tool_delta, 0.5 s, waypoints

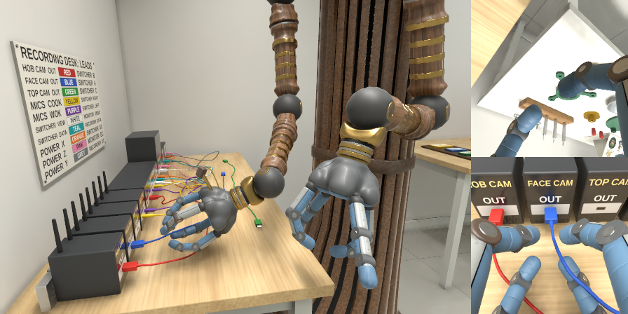R -175 365 657, -90 42 -10, 22 64 74, 38, tips 0 -29 179, 29 0 179, 0 29 179, -29 0 179. L 151 307 463, -35 91 -24, 93 36 2, 32, tips 0 26 163, 144 0 160, 0 -26 163, -146 0 158. Base. Camera 436, -1 25 97, 100 3 0

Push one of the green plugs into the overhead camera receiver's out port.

R521510407504483519499i500500500m500500500r500500500 L500500500500500500501t500500499i502500498m500500499r500500500 B500500500
